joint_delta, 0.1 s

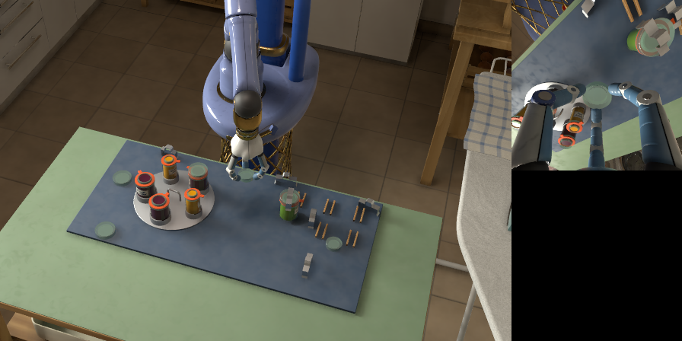R joints -10 19 12 115 -5 47 0, 436 143 154, -1 1 -100, 91 42 0, 40, tips 0 -27 146, 25 14 146, -25 14 146. Torso joints 536. Base. Camera 1719 542 1537, -67 -20 -72, -31 95 3

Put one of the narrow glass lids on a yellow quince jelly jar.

R547515471475510508482485t500509497i487493495m512494496 B500500500
